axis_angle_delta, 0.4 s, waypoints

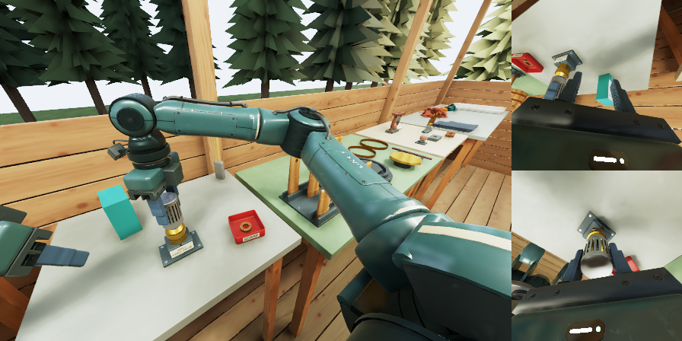R 457 -62 926, 0 0 -100, 79 -62 0, 45. L 406 100 955, 40 -28 -88, 57 82 0, 53. Base. Camera 104 -52 1199, 71 -50 -50, -57 -82 0

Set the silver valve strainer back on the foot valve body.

right position: 0.1 0.0 -0.8; gripper: 3.6
left position: 0.0 0.0 0.0
base: 0.0 0.0 0.0
